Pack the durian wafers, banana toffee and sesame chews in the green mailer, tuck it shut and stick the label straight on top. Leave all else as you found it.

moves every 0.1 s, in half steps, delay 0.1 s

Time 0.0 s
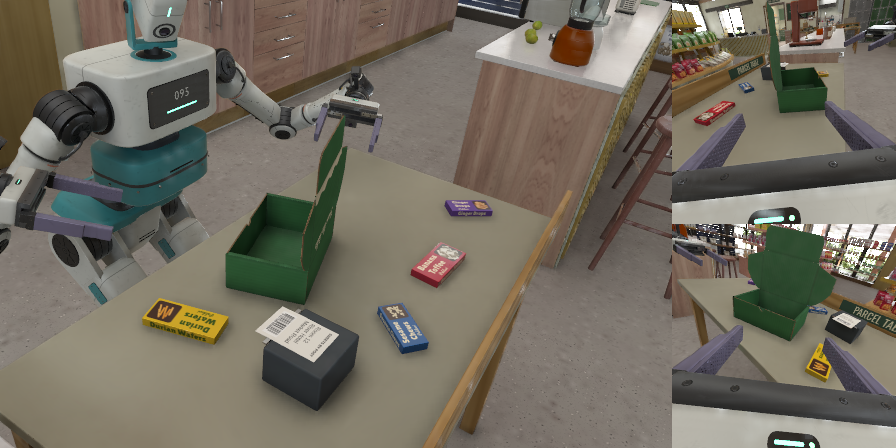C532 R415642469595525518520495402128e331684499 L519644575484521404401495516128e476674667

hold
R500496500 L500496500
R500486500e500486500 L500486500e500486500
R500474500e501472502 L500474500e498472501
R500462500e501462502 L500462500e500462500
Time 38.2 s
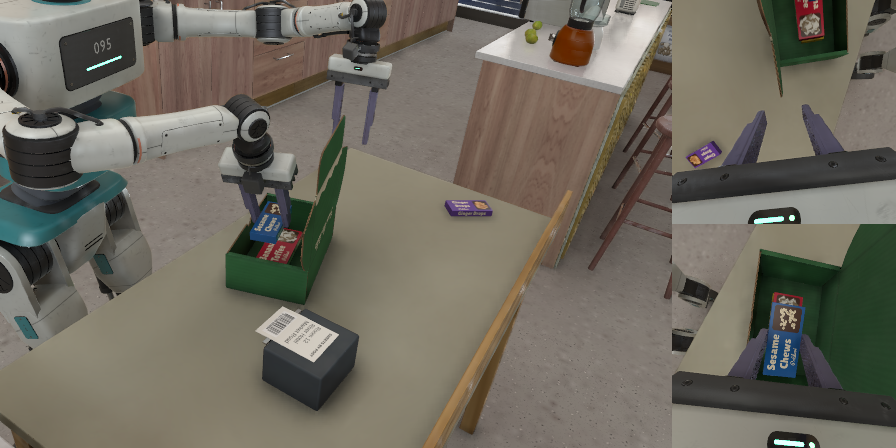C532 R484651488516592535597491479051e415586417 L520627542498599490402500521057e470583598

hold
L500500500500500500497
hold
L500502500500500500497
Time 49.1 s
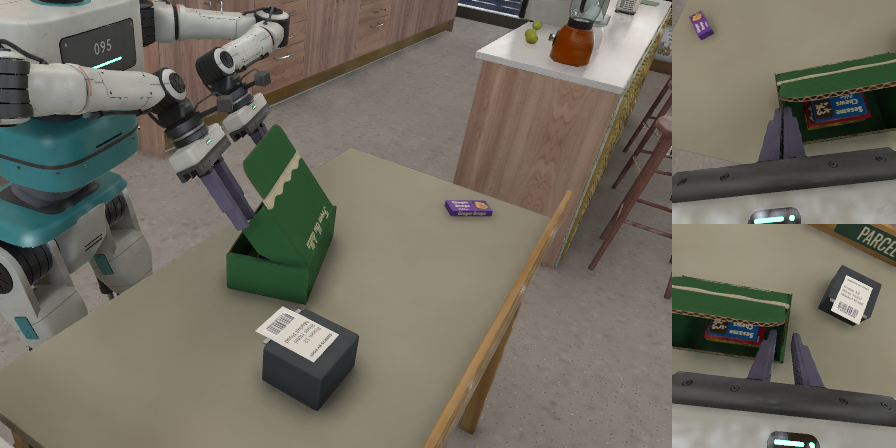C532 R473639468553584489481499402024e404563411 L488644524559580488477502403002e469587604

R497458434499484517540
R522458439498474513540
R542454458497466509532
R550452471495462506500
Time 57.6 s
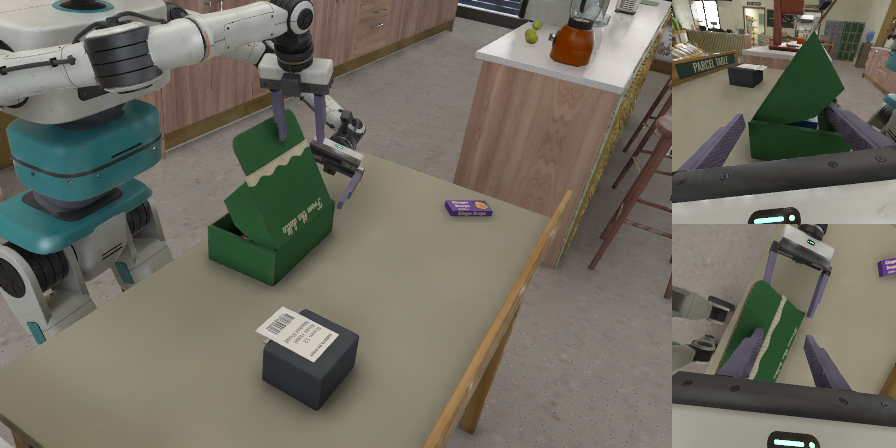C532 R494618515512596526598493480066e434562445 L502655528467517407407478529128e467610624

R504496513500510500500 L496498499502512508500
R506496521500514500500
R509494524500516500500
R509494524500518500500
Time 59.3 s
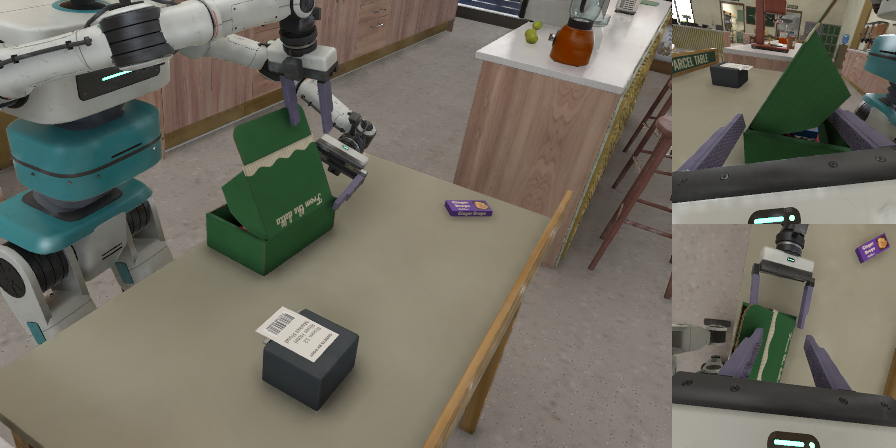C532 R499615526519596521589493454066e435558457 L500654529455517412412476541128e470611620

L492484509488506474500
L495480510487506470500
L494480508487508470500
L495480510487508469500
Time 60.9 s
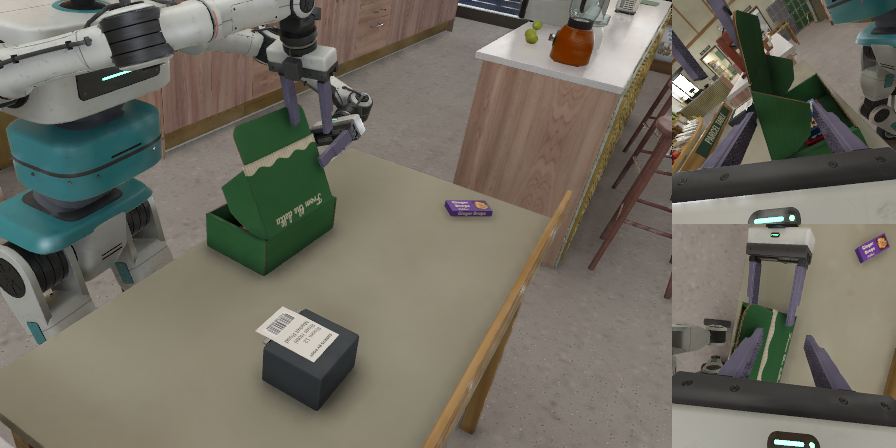C532 R499615526519596521589493454066e435558457 L496642534454522414426545550090e465604628

hold
hold
L500500500500500500497
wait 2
L500500500500500500497
L500500500500500500497
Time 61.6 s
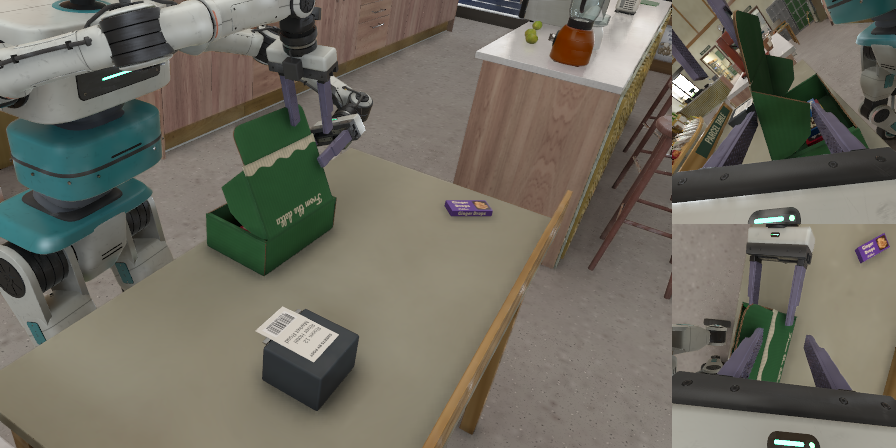C532 R499615526519596521589493454066e435558457 L496642535454522414426545550086e465604628

L500500500500500500497
L500500500500500500497
L500500500500500500497
L500500500500500500497
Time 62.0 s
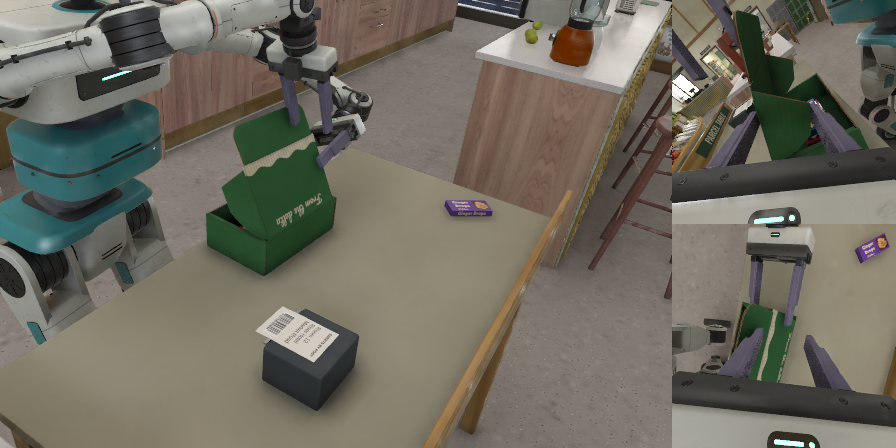C532 R499615526519596521589493454066e435558457 L496642535455522414426545550080e465604628

L500500500500500500497
L500500500500500500497
L500500500500500500497
L500500500500500500497
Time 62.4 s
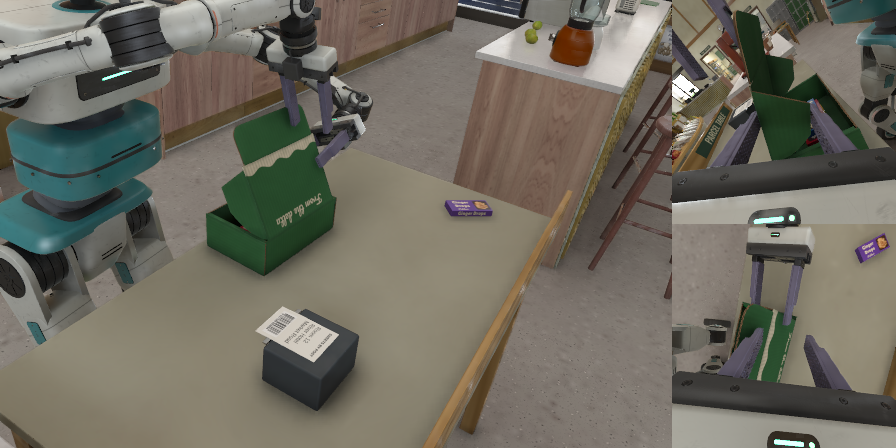C532 R499615526519596521589493454066e435558457 L496642535454522414426545550074e465604628

L500500500500500500497
hold
L500500500500500500497
R501496496
R506490484
R510488478 L499500498
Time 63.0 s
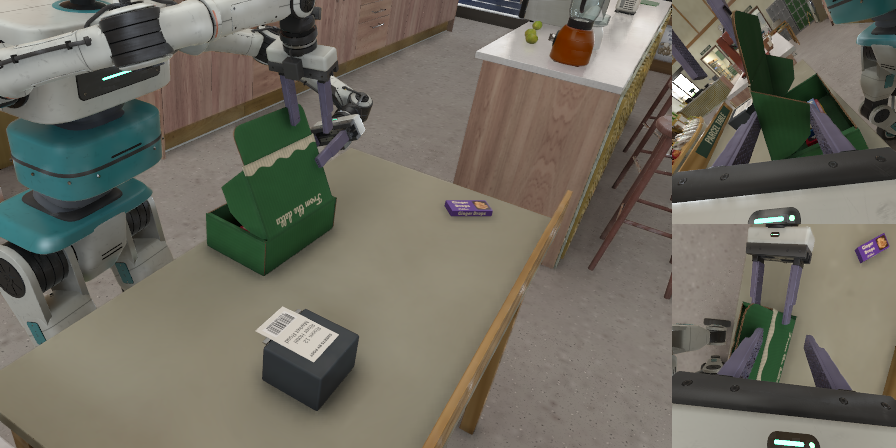C532 R499614525519596521589493454066e435558457 L496642535455522414426545550073e465604628

R513494481500498500500 L501502496499496498500
R511500488500496500500 L499502490497492497500
R504502493500492500500 L498504486496490495500
R500502494500490500500 L496506478496486493500
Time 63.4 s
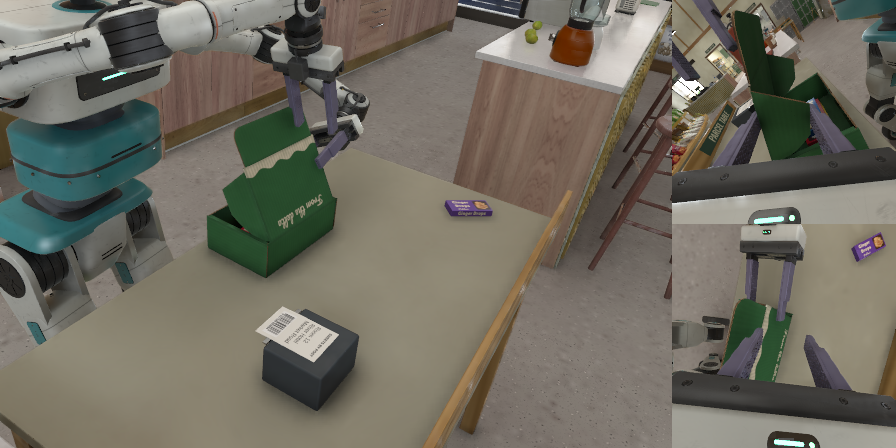C532 R501613522518596521589493456066e435558456 L496642533457521412425546548073e464604629

R500504492500490500500 L496506472495484491500
R497506490500488500500 L495508470495482491500
R495506489500486500500 L497508468495480491500
R492506488500486500500 L497508468497480488500
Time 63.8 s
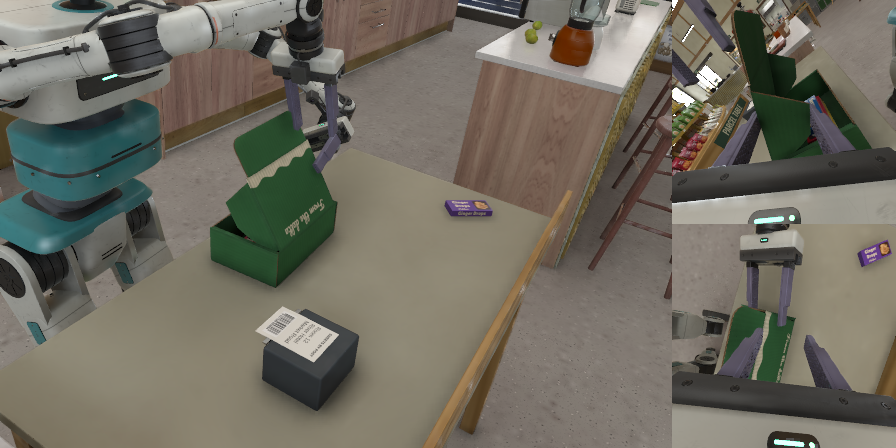C532 R501614520516596523593493464066e435560454 L495643527472520406423553535073e460601633

R492508486500488500500 L495508468497482488500
R490508486500488500500 L495508468497484490500
R490506488500490500500 L496506472498486492500
R491506490500492500500 L496506478498490494500
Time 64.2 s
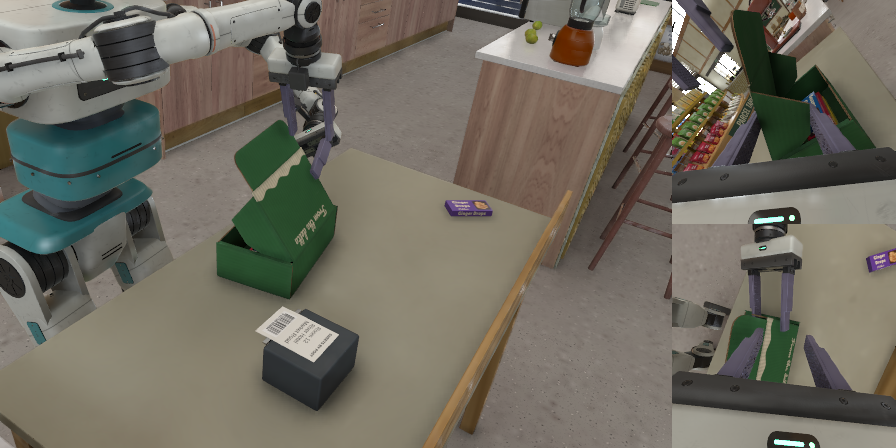C532 R499616517514596524596493473066e435561450 L494645520486520403423559523073e458599635

R492504494500494500500 L498504486499494496500
R494502495 L498504492499496496500
R499502498 L499502496
hold
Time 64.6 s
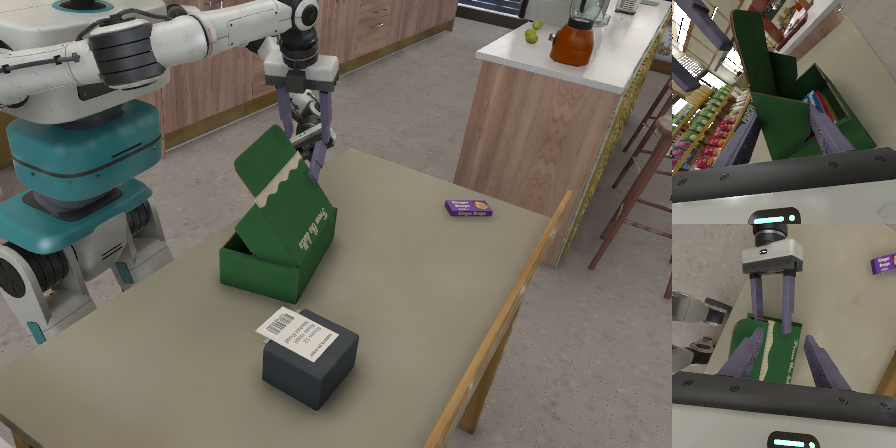C532 R497617515513596525597493476066e434561447 L494646517492519402423562518072e457599636

hold
hold
R494502502500502500500 L500500500500500500490
R488506503500506500500
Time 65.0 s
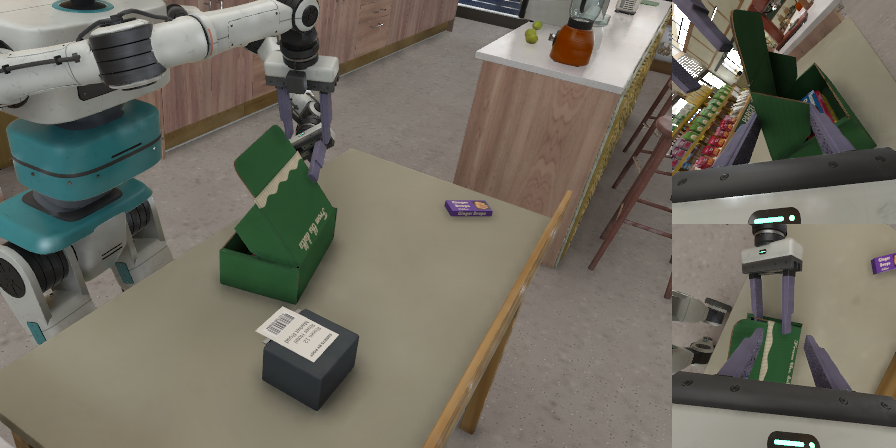C532 R497617516513596525597493476066e434561447 L494646517492519402423562518072e457600636

R488508503500506500500
R490506503500506500500 L500500500500500500538
R494504502
hold
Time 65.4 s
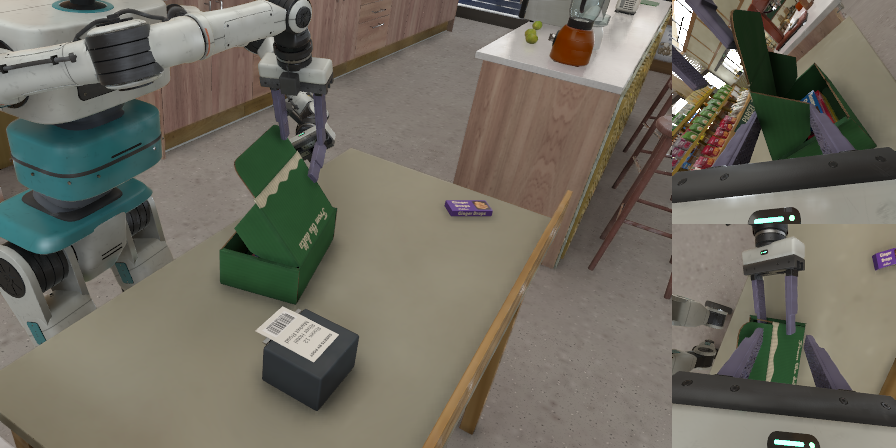C532 R495618516514596524596493472066e434561446 L494646517492519402423562518072e457599636

hold
hold
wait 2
L502502499501500504500
L506504500501500510518
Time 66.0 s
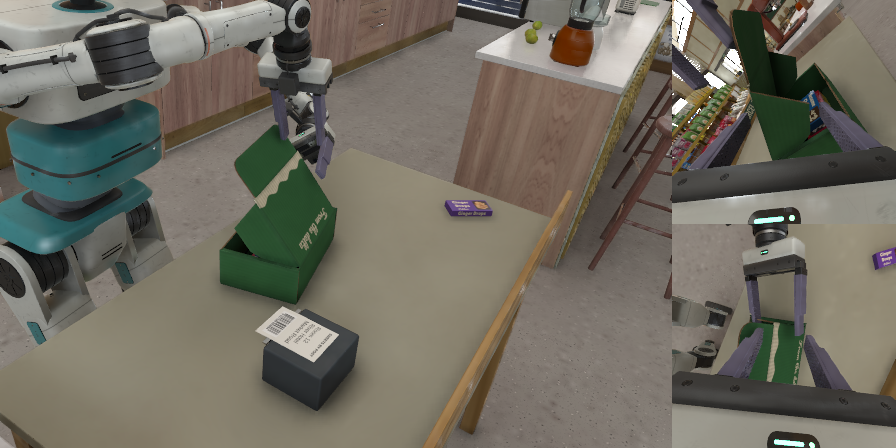C532 R495618516514596524596493472066e434561446 L494646517492519402423562518110e457599636

R500500500 L511506501501500518500
L511508501503502524500
L511512501504502528500e515510487
L513516502503500532500e516512485
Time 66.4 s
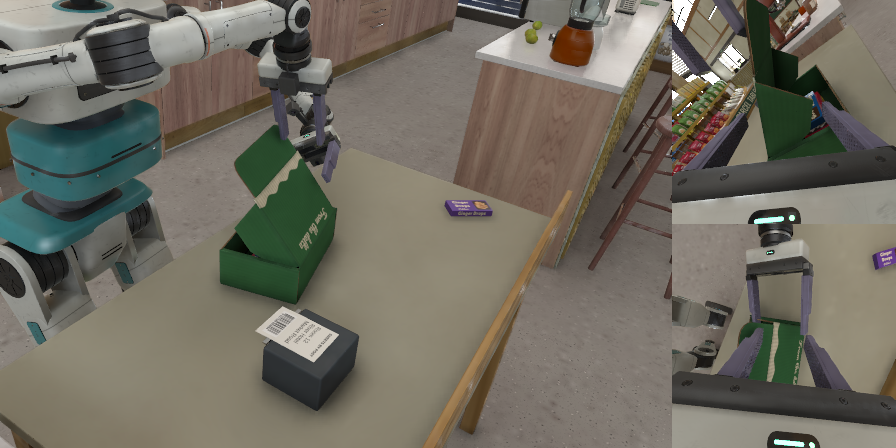C532 R495618516514596524596493472066e434561446 L496647517489519402416551520128e458602634

L513516502504500534500
L511518501504502534500
L511518501504502534500
L511520501504500534500
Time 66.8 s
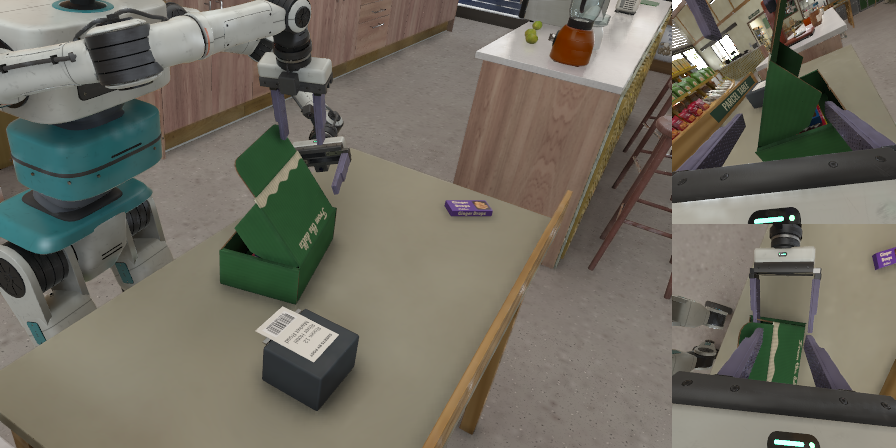C532 R495618516514596524596493472066e434561446 L498650518483518403407528522128e462605631

L511520501503500532500
L509518502503500532500
L507518502504500528500
L502516501505500524500
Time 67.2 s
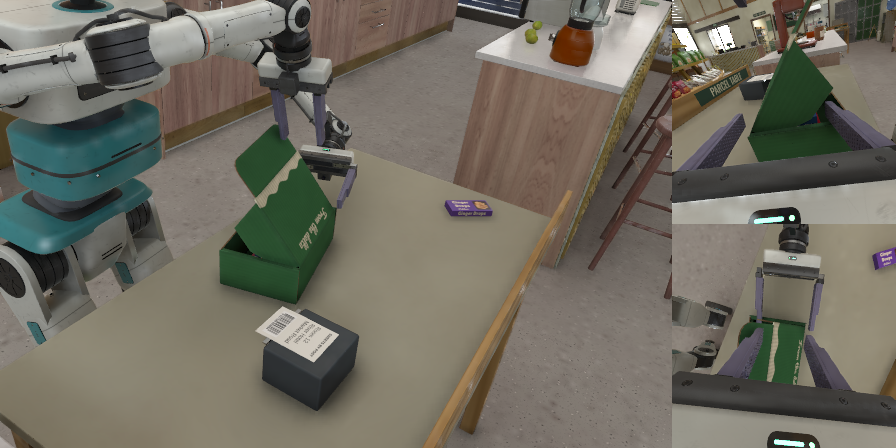C532 R495618516514596524596493472066e434561446 L501655518478516404403503523128e465609626

L500512500505500517500
L498508501503500512500
L498504501
hold
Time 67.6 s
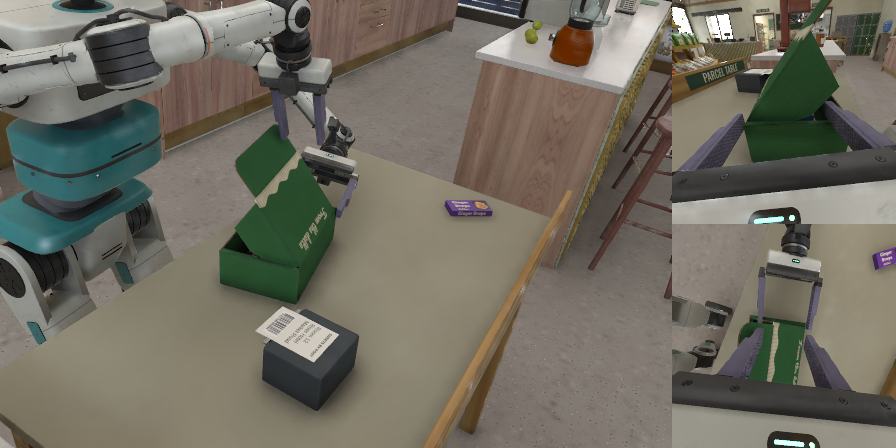C532 R495618516514596524596493472066e434561446 L501657518475516404403488523128e466611625

hold
R489510505 L501500502
R476522509
R468534512 L501500502
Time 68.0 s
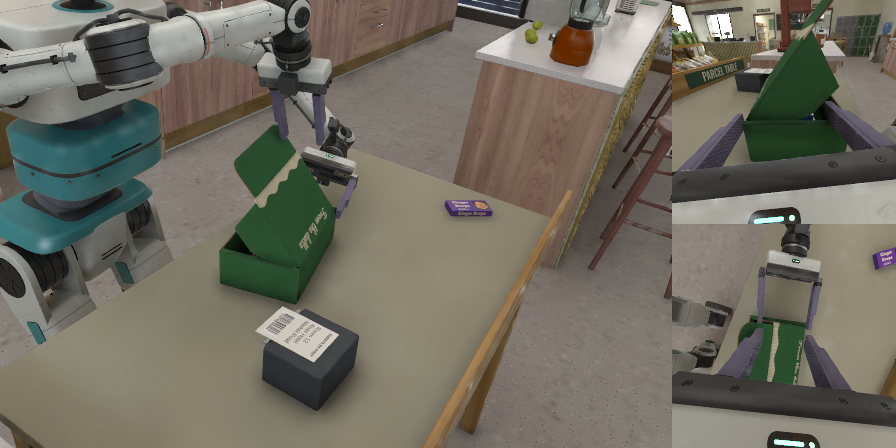C532 R494619517514596524596493472066e434561445 L501657518476516404403488523128e466611625

R467544510
R475556507
R487564504
R502566499
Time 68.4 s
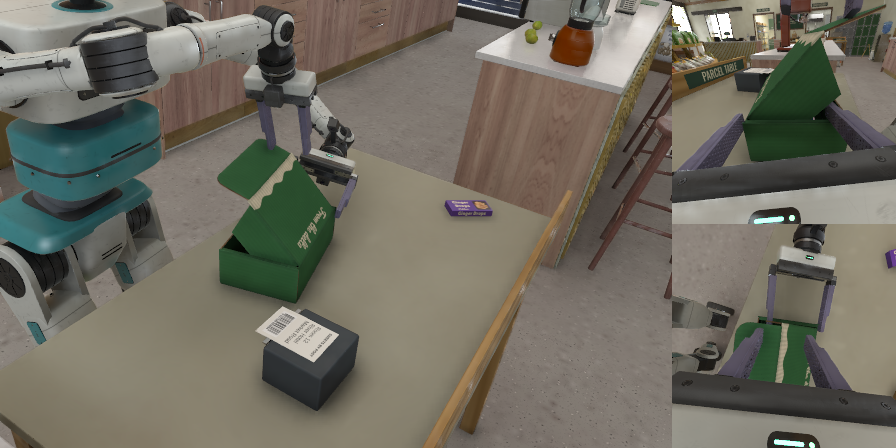C532 R488627519515596525596492472066e434563442 L500657519476516404403488523128e466611625

R513564496
R519552494 L502498501501504502500
R523534493 L502498506501508502500
R519518492 L500500508498514501500
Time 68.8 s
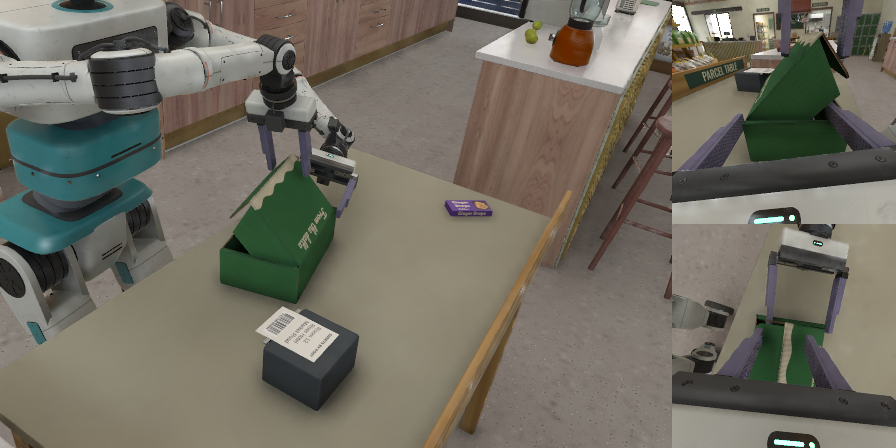C532 R490638518514596525596494472066e435569442 L501657519475516405403488523128e466611624

R509508495 L498498509498520501500
R505504496 L499500511500520500500
L501500510500520500500
L500500508500516500500
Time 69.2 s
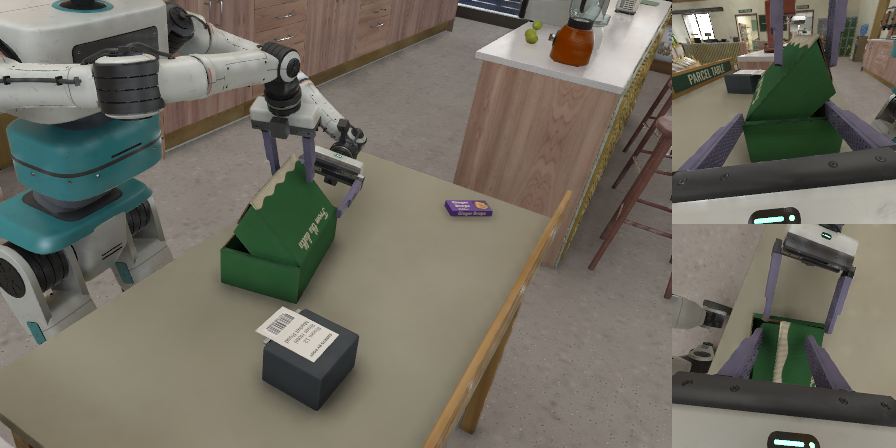C532 R491640518514596525596494472066e436571442 L501657520464515408407488535128e469613620

L500500506500510500500
hold
hold
hold
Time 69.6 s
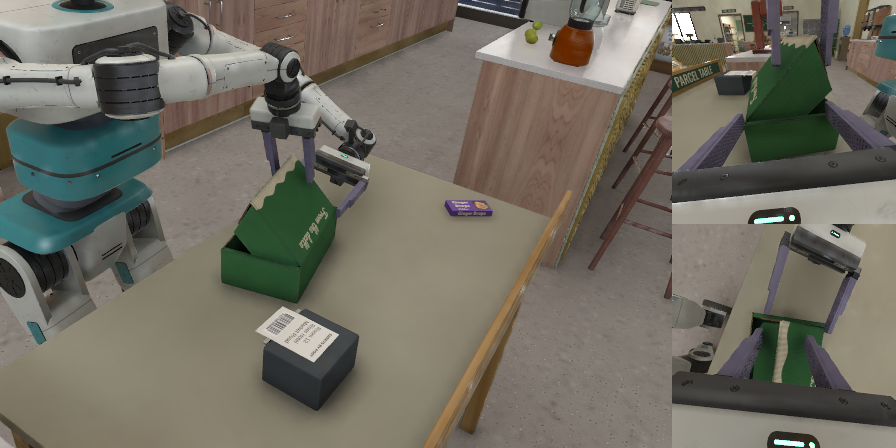C532 R491641518514596525596493472066e436571442 L502657522457515411410488542128e472614616

R501510498498500492500
R498522499496500487500
R496534499494502481500
R494540500493502475500
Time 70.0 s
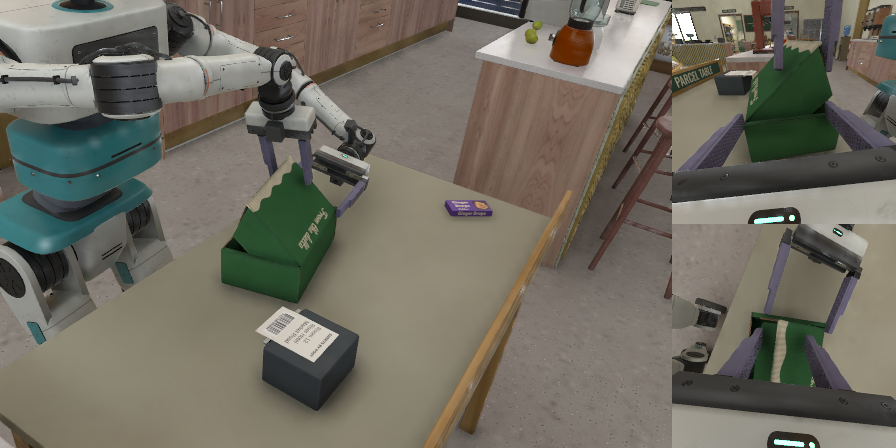C532 R490643518519595523595487472066e435571441 L502657522457515411410488542128e472614616

R490540501492500473500e497480503
R487536504490500474500
R487532504492500481500
R490522503497498488500
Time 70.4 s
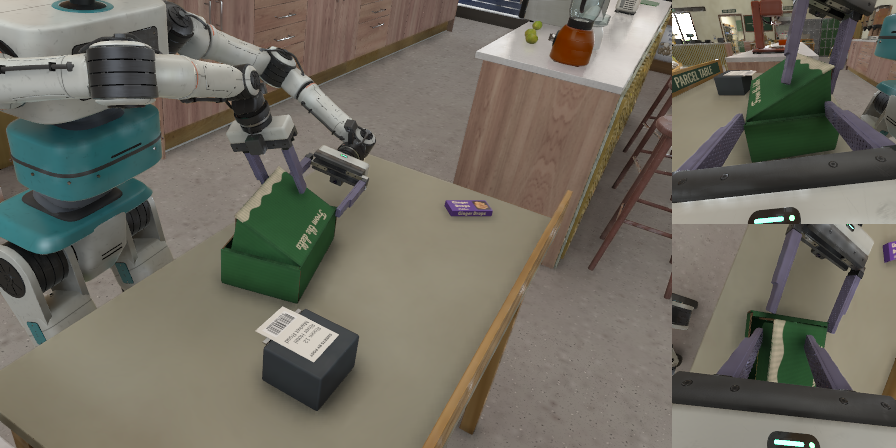C532 R488651519538591517591467473067e434567441 L501657522457515411410488542128e472614616

R494514500
R496506501500500500500
R498504501
hold
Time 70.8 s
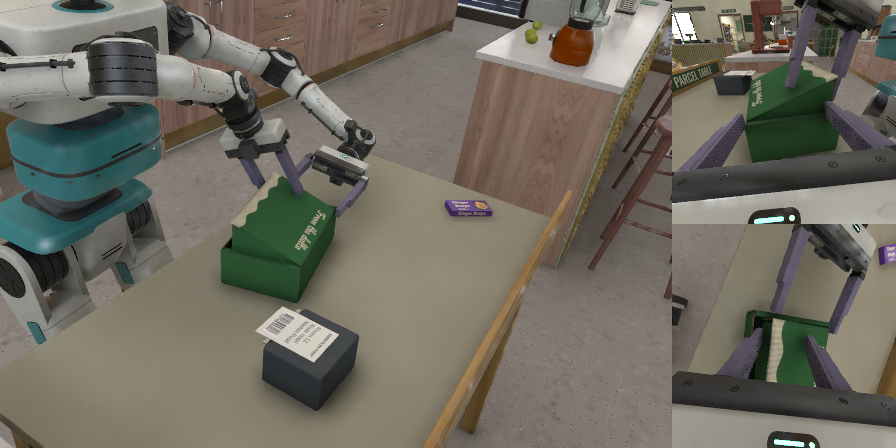C532 R487653519542589517589463474067e434566442 L501657522457515411410488542128e472614616

R500504500501500502512
R498504501502500506500
R494504502503500512500
R490504503505500517500
R488504503505500524500
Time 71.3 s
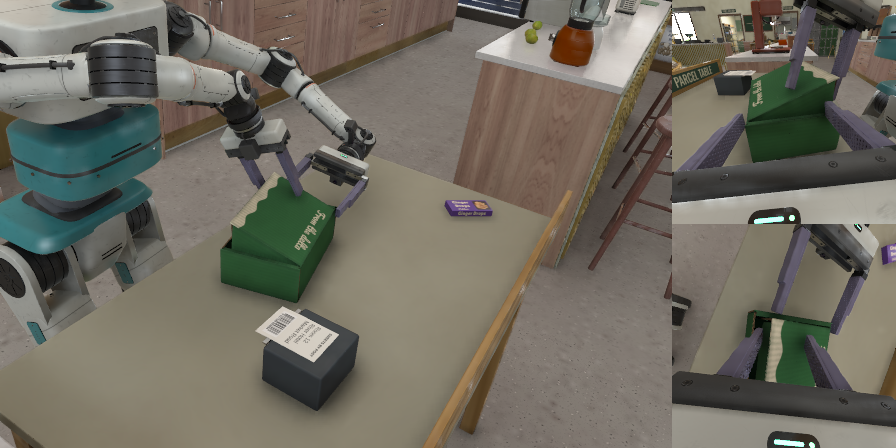C532 R486653519539590518590466473067e434567441 L501657522457515411410488542128e472614616

R490504501506500527500
R490508501509498531500 L501500502
R492512502510500533500 L507494510500498500500
R494516502510500533500 L513486521500492500500
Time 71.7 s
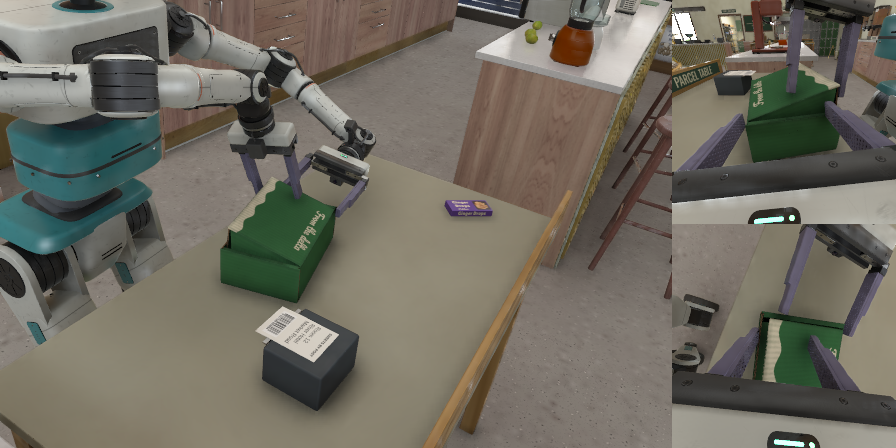C532 R484654520521595522595485473079e435571440 L501657522457515411410488542128e472614616

R496518501508500529500 L515476529502484499500
R498518501507500523500 L513468531502480499460
R499516502505500517500 L509468524509482495460
R498512501503500512500 L502472514520486490460
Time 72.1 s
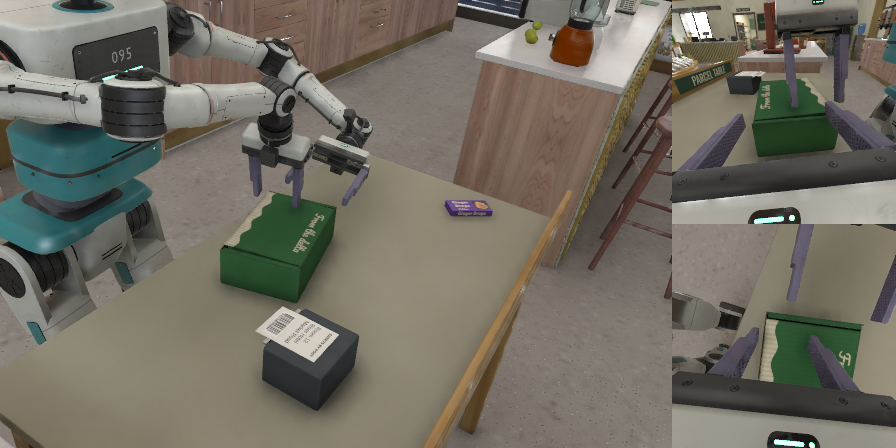C532 R483657520502596528596507472079e437580442 L504652527466516407406488533128e468609623

R498510501 L495476504528492488460
R498508501 L489482499531498487460
R498494501 L484486494531500487460
R498474501501500504460 L483490491531500487460
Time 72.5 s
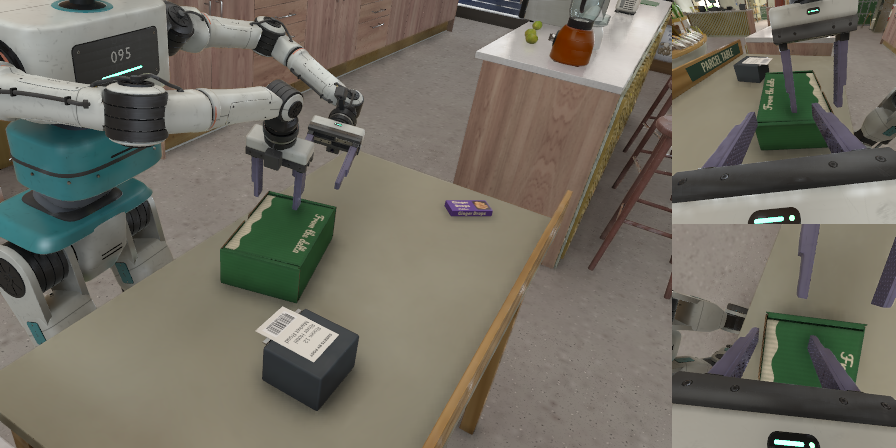C532 R483657520498596529596510472079e437581443 L503647529474536410403491524080e463598631

R499446498500500500460 L485490484531500487460
R500430485497502497460 L489490478531500487467
R499448446490506486500 L497492476532500488500
R501478406482508476470 L502494472532502488500e535496471
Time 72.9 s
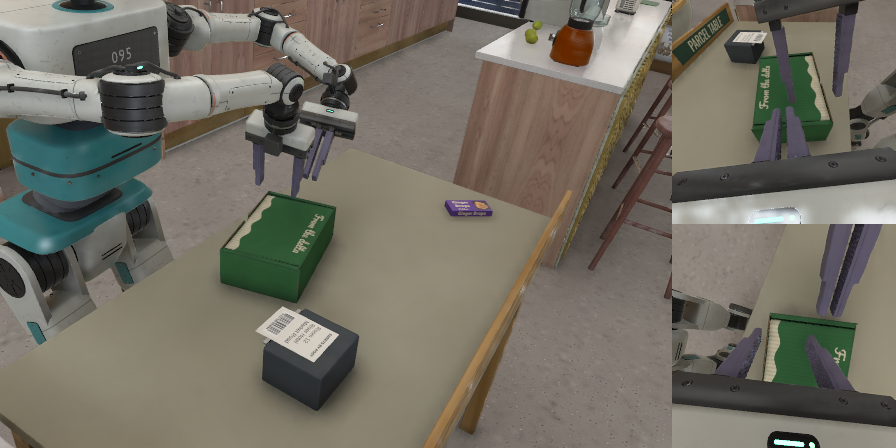C532 R483647519498596529595510472060e436576442 L500644526480559422403496522003e463594632

R503498389479510473500 L507494469534502488500
R502506387479510471500 L512494469532502488500
R503514391479510471500e456462444 L511496474529502492500
R504516393479512473500e457464452 L508498479525502493500
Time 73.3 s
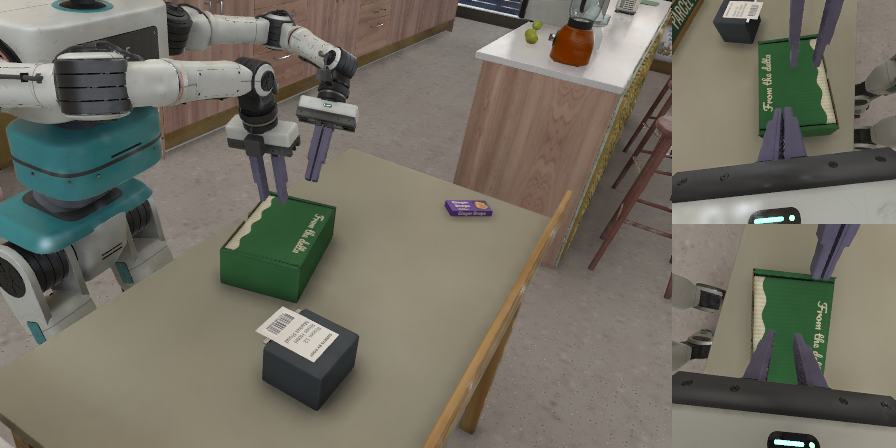C532 R483645500517597516593490466030e428566426 L501643520484576437403499523003e472594624

R502518395478512473500e461472459 L506498486517500495500
R500518400477512471500e466484464 L505498490511500495500
R498520402477512471500e472494469
R499522404478512473500e478502473 L500500500502500499500
